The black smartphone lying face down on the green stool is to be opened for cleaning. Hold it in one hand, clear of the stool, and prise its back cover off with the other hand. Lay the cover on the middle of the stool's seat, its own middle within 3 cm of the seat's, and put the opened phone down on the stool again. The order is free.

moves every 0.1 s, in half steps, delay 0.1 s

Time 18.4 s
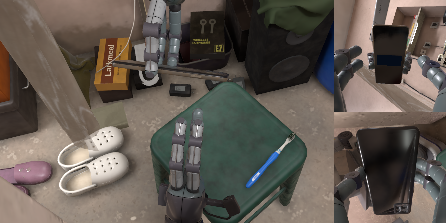C561 R484617334485561422511579560070t500456646i512543647m488543647e582591345 L496630315515439578511579560085t500552646i512449647m488449647e459636183

L502496500
L502488510500502500500
R502496498 L503478522500504502500
L503470532502506502500
L505468536502506502500
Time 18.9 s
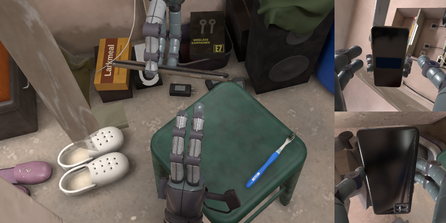C561 R484617334485561422511579560070t500456646i512543647m488543647e582591345 L496626320517438577512579560085t500552646i512449647m488449647e459635187

L507468536500504502500
L507474528500502502500
L506478518
L504484512
L502492506
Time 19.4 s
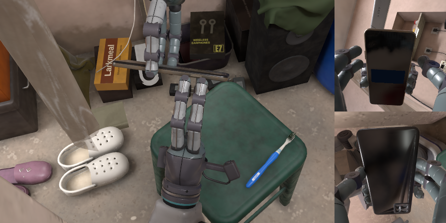C561 R484617334485561422511579560070t500456646i512543647m488543647e582591345 L498620328520438576512579561085t500552646i512449647m488449647e459633194

L500494500
hold
hold
L502496494t500495500i500502500m500502500
L500496494t500490500i500507500m500507500
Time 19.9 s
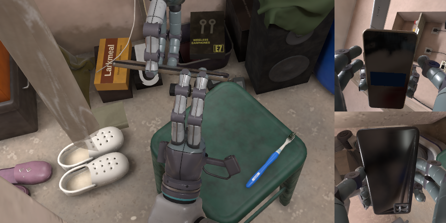C561 R484617334485561422511579560070t500456646i512543647m488543647e582591345 L498620328520438576512579560084t500551646i512450647m488450647e459633194

Lt500488500i500511500m500511500
L500496496i500511500m500511500
Lt500501500i500502500m500502500
Lt500490499i500509499m500508499
Lt500478496i500516498m500516498
